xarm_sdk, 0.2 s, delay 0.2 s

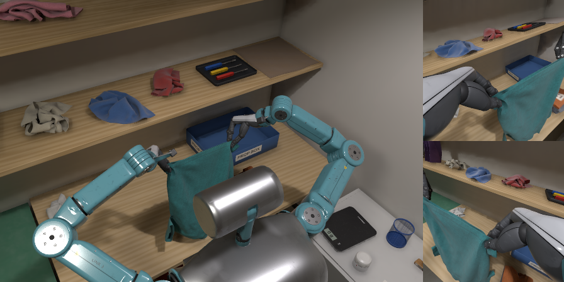R 437 -231 428, -7 51 -86, 99 15 1, 0, tips 15 39 125, 22 50 126, 8 50 125. L 439 21 429, -8 -50 -86, -99 16 0, 0, tips 14 -40 125, 21 -52 126, 3 -49 127. Base. Camera -372 408 1311, 63 -43 -65, -54 -84 4
right.set_servo_cartesian([437.3, -230.9, 427.9, 179.6, -30.7, 98.6])
right.set_gripper_position(0)
right.move_thumb(15.3, 39.2, 125.2)
right.move_index(21.6, 50.3, 125.7)
right.move_middle(7.9, 49.5, 125.2)
left.set_servo_cartesian([438.8, 21.4, 428.7, -180.0, -30.4, -98.9])
left.set_gripper_position(0)
left.move_thumb(14.3, -40.1, 125.3)
left.move_index(21.1, -51.8, 125.8)
left.move_middle(2.8, -49.0, 126.7)
base.move(0.0, 0.0, 0.0)

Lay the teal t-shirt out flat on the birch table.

right.set_servo_cartesian([445.8, -237.1, 398.0, 179.4, -28.8, 98.6])
right.move_thumb(19.9, 76.7, 105.4)
right.move_index(18.2, 25.3, 112.9)
right.move_middle(5.0, 38.7, 118.7)
left.set_servo_cartesian([447.1, 14.6, 398.5, -179.8, -28.5, -99.0])
left.move_thumb(19.7, -77.9, 105.9)
left.move_index(18.9, -28.3, 113.5)
left.move_middle(5.5, -35.0, 119.0)
